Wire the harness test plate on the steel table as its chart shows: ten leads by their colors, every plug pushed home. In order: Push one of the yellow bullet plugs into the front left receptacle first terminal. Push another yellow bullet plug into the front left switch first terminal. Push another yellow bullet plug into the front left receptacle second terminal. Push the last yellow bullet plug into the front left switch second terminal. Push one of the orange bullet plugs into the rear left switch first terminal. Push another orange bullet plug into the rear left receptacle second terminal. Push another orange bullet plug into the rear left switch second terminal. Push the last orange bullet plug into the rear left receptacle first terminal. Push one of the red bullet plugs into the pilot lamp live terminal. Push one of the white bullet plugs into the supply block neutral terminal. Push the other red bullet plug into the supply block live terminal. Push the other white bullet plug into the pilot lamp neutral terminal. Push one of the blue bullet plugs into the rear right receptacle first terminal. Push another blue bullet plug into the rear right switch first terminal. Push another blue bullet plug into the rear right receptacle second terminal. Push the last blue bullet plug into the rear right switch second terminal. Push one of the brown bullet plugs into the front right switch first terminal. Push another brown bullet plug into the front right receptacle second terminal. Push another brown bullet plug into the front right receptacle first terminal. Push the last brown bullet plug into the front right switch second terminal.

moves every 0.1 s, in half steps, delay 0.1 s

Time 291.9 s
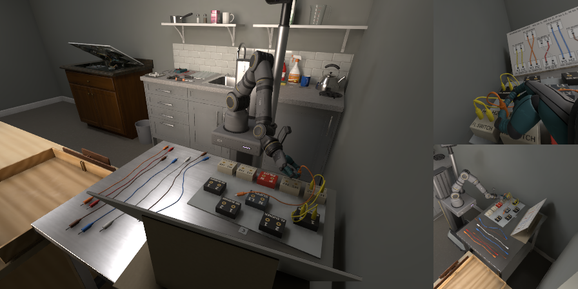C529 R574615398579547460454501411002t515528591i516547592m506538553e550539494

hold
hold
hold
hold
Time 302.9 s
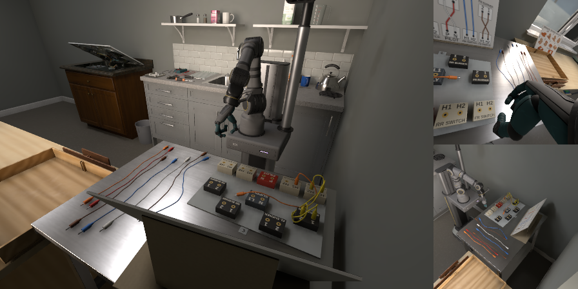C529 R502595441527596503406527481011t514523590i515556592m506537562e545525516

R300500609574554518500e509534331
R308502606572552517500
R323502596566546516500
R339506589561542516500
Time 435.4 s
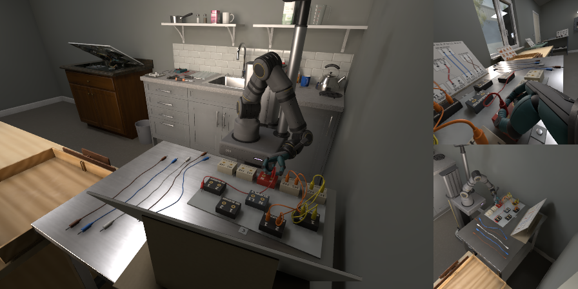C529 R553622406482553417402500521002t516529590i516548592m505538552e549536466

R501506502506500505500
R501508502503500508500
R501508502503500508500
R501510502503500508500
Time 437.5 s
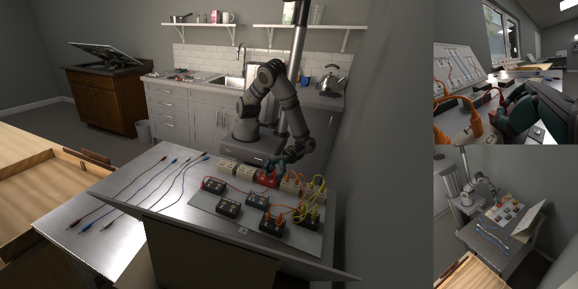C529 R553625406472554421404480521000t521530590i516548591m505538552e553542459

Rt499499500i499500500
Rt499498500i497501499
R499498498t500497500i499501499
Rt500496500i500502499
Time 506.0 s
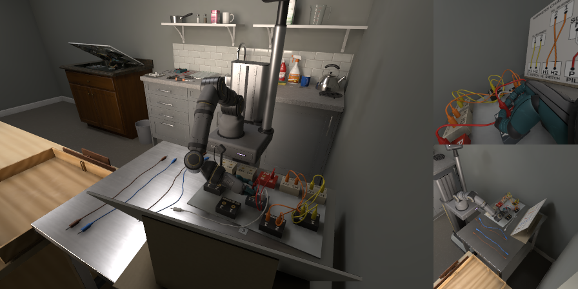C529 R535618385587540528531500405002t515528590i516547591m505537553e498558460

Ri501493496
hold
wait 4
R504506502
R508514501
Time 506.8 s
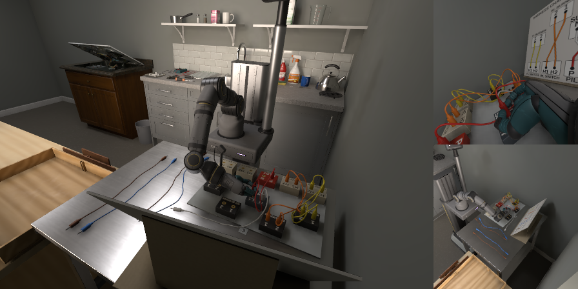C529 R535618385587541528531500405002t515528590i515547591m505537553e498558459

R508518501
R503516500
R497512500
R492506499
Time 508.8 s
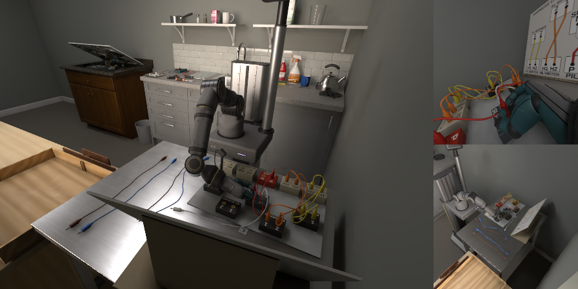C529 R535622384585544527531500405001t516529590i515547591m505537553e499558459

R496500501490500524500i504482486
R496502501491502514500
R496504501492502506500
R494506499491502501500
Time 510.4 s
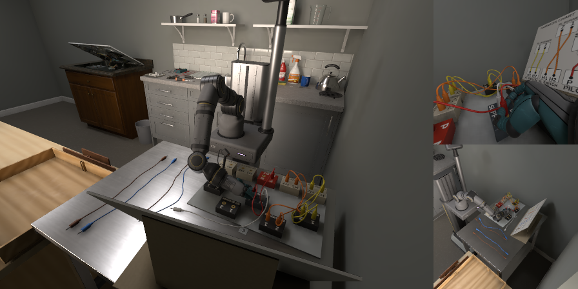C529 R535624384582556516530483406000t519529590i516547591m505537553e497557461

R498516501t498518489i503483488
R498512501496500498500
R498514501
hold
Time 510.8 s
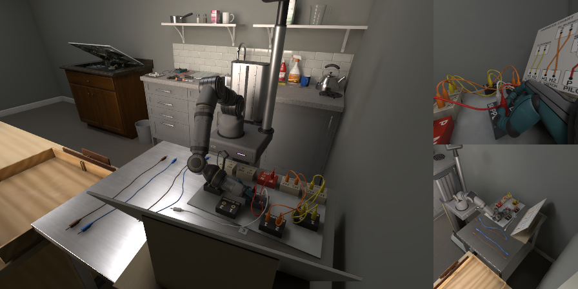C529 R535625384582555514530480407000t519530589i516547591m505537553e496558460

hold
hold
R498506501t499509496i502490495
R500500500t500499500i500499500
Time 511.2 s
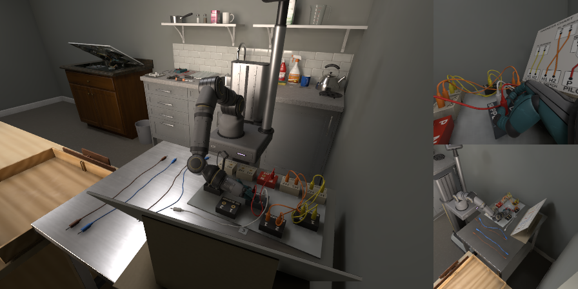C529 R535625384582555514530480407000t520530589i519548592m505537553e496558460

R500498500i499500500
Rt499498500i497501499
Rt499498500i499501499
Rt499497500i499502499
Rt497493502i499507500m500499504
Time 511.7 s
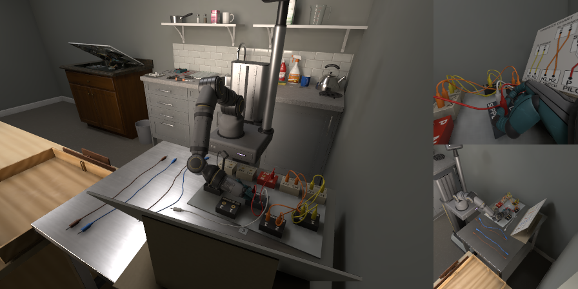C529 R535625384582555515530480407005t520526589i516550591m505537553e496558461

Rt496494501i498507500m500499506
Rt496498501m500499507
Ri499501501m500500505
Rt498501500m500500504
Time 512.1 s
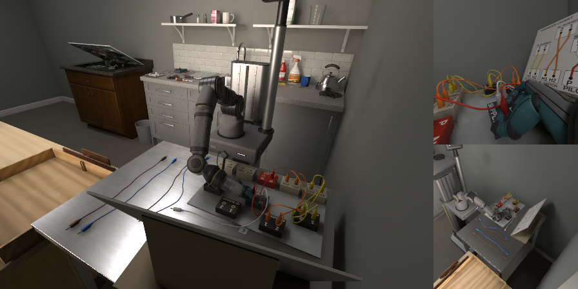C529 R535625384582555515530480407012t516522591i514557591m505536560e496557461

Rt498501499
R492492499t497501500
R476480498
R458458493t498500500i500500499
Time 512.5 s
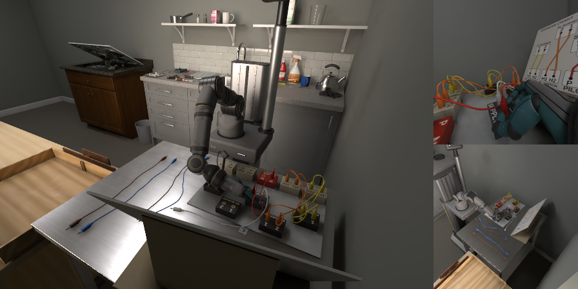C529 R534624384582555515530480407011t514523590i514556592m505536562e496557461

R445434493500502503500
R441424490500504510500t501499500
R447430494502506520500
R445446493503512535500
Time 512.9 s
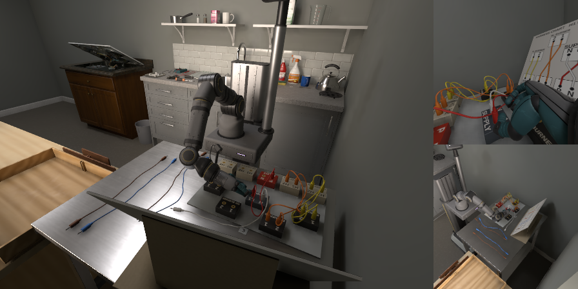C529 R526615383581557514529481406011t514523590i514556591m505536562e496553464

R438466493503516552500
R421482490503524569500
R404490490505528585500
R392492487506532597500
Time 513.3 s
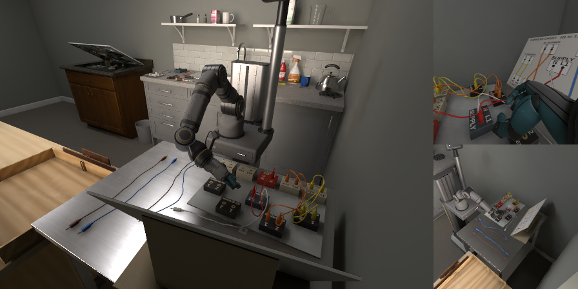C529 R513611381558581507523492403011t514522591i514556591m505536562e502544469

R383492485506534604500
R381494482504536608500
R379494483505536610500
R384496483504536608500e596506480
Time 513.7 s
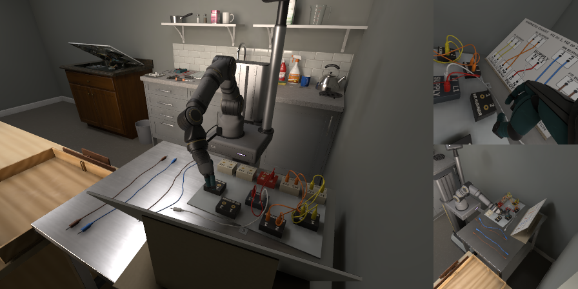C529 R496611379513599504507503400011t514522591i514556591m505536562e513539472

R390498481505534603500e605528461
R403506481502530592500e607548450
R418516482503524579500
R436534487501518563500
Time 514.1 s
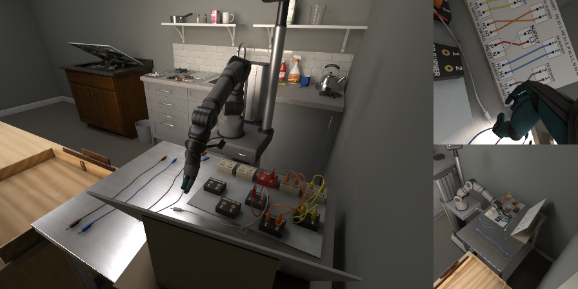C529 R475612376457590510485503401011t514522591i514556591m505536562e528544465

R456550490501512546500
R472556495501508529500
R486552498
R493536500500502507500
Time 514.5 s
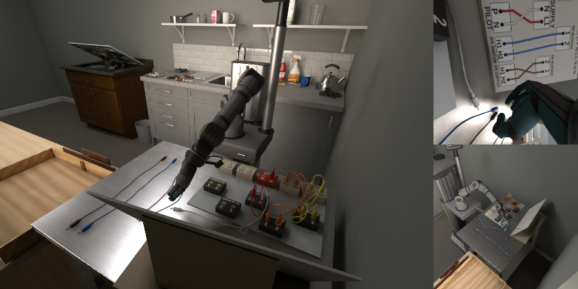C529 R469619374441579513479500402011t514522591i514556591m505536562e536554459

hold
R498508501
hold
hold
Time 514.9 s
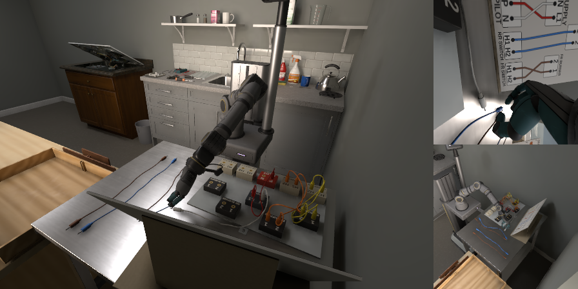C529 R469622374440579513478500402011t514522591i514556591m505536562e537556458

hold
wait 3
R503512500
R507524500500498500500
R512542499
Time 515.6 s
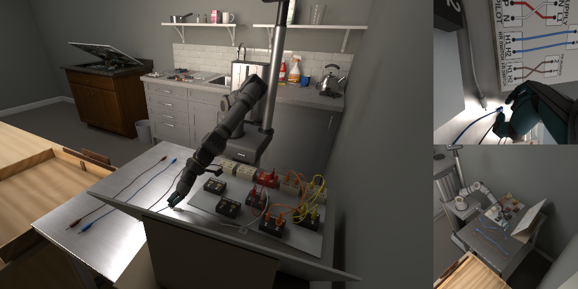C529 R469624374439578513479500402011t514522591i514556591m505536562e537557458

R513552501500496500500
R508550501
R504542502t500503500i500498500
R501528502t500505500i500496501
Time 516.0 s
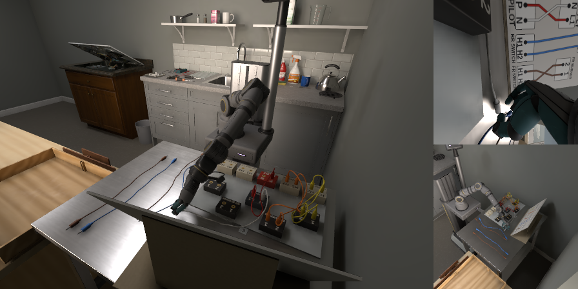C529 R471632374439578512480500402010t514523591i514555591m505536562e539560456

R500518500i500496501
Ri500495500
Ri501494500
Rt500501500
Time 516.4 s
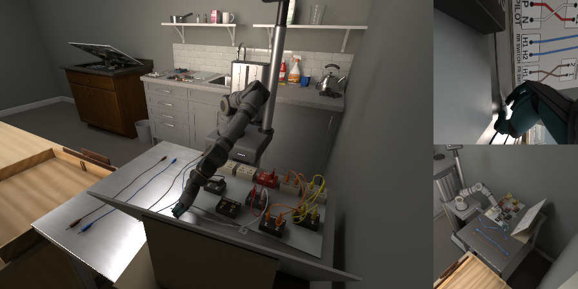C529 R471633374439578512480500402004t514527591i515551592m505536562e539561455

Rt501502500i501495500
Rt501500499i501497499
R500504503502500499500t501506496i501492495m500500498
Rt501512493i502488492m500500497
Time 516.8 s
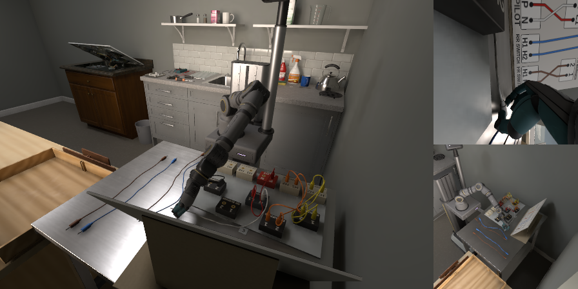C529 R471633374439579512480500402002t515527590i515548591m505536562e539561455

Rt502513493i503488492
R498502501t502515493i503486492m500500497
Rm500500497
hold
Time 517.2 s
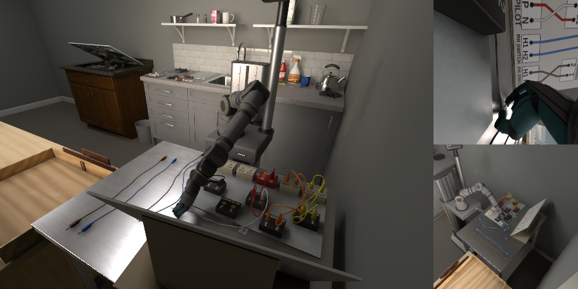C529 R471633374439579512480500402002t515528590i515548591m505536557e539561455

Rt502515492m500500497
R497496502
R497482502
R496450501m500501498
R497410500t501511494i502490494
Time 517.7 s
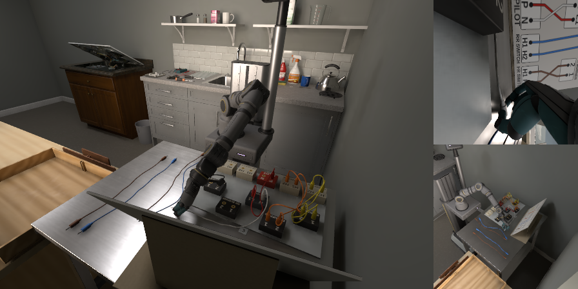C529 R471629374439579512480500402002t515528590i515548592m505537554e539560456

R501370502500500497500t500507497i501494497m500501498
R509338506500498493500
R523330515500496483500
R543344526501494467500i502493496
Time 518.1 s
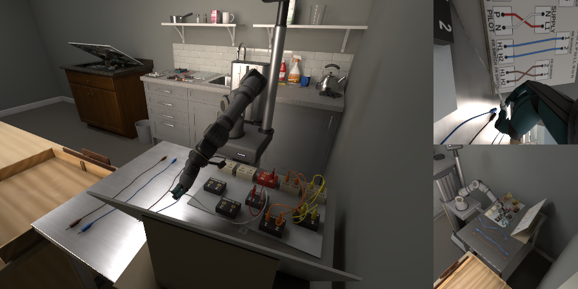C529 R473605375443582511482501402003t514528590i515548592m505538553e535548464

R568380540504490450500t501509496i502491495
R595420553504486433500t502511495i502490494
R620454564504482416500t502512494i502489493
R641478573506478402500t502513493i501487492
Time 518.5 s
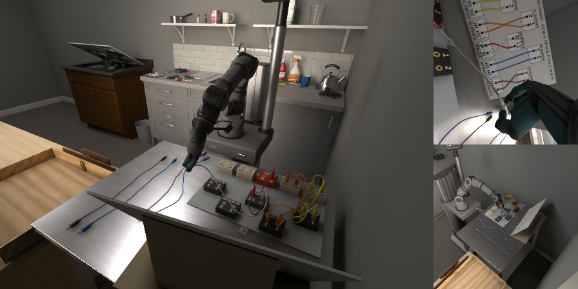C529 R489593383475596510491508401002t515528590i515548592m505538553e527535477

R655490578506476392500t502514492i502486491
R662496581507474387500
R663500580506474385500
R663502580506476385500
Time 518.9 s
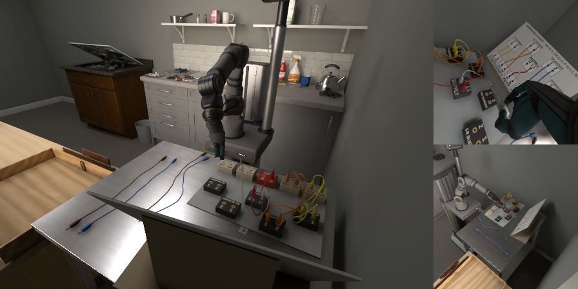C529 R513592395525596513508512401002t515528590i516547592m505538553e521530487

R655504575505478390500e493494515
R641504569505480400500
R618514558505482415500
R594530545504486430500
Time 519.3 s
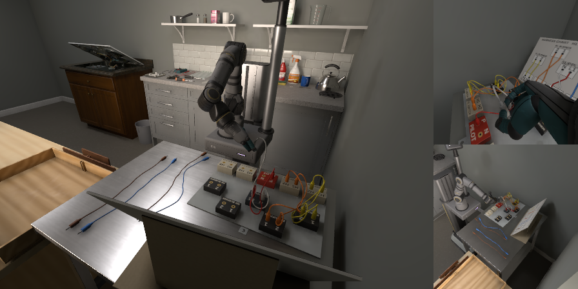C529 R540592408572565523527504404001t514529590i516547592m505538553e520529489

R568558533503490449500
R544586520503494466500
R523604511t502510496i501490494
R509610506t502505498i501494496
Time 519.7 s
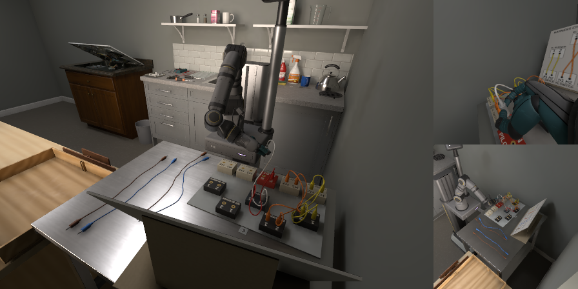C529 R548605411582550526531500405001t514529590i518547592m505538553e519532481

R502598503500500497500t502506498i500493496
R498574501t502508496i499492494
R498546501t502510495i500490494
R498522501t502512494i501489493
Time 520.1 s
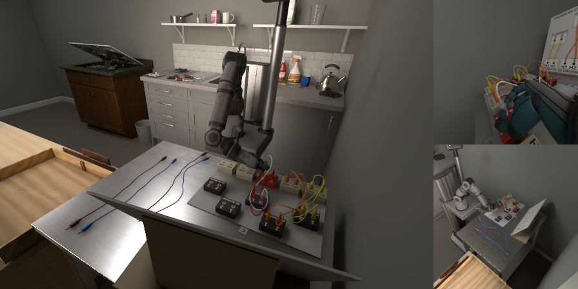C529 R548617411583550526531500405002t515528590i517547592m505538553e519538473

Rt502508496i500493495
Rt502506497i500494496
hold
Ri501494497
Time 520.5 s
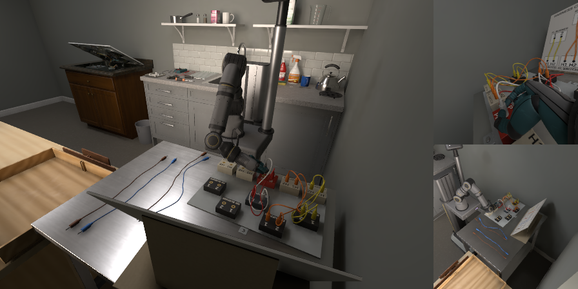C529 R548617412583550526530500405002t516528590i516547591m505538553e518538472

hold
hold
hold
hold
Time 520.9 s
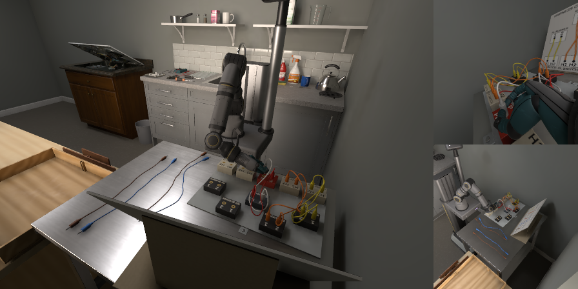C529 R548617412583550526530500405002t516528590i516547591m505538553e518538472

hold
R499508496
R500516493
R498520494
R498516497
R498512501
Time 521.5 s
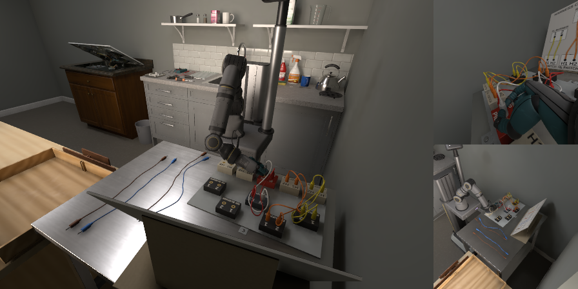C529 R548620411583550526531500405002t516528590i516547591m505538553e518540470

R498510501
hold
hold
Rt499508496i501493496
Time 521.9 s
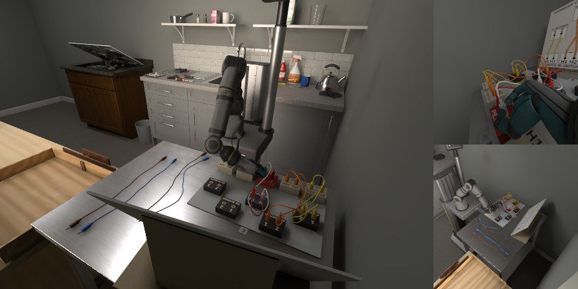C529 R548621411583550526530500405002t516528590i516547591m505538553e518540469

Rt500510495i502491495
Rt500511495i502490494
Rt500512494i502489493
Rt500514493i500488492
